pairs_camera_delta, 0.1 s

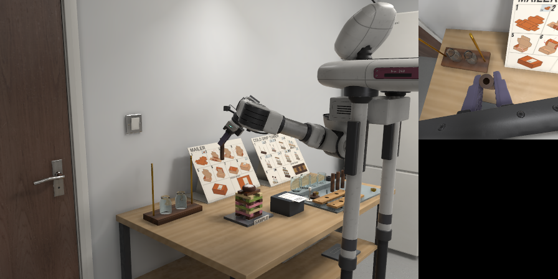R 58 13 1759, -55 74 39, 42 -16 89, 19. Base. Camera 1419, -1 -99 -17

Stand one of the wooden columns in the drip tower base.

position x=-53 y=-10 z=-23 rotation rx=+0.0 ry=-2.0 rz=-0.3 grip=-19 | base forward=+0 left=+0 turn_left=+0.0
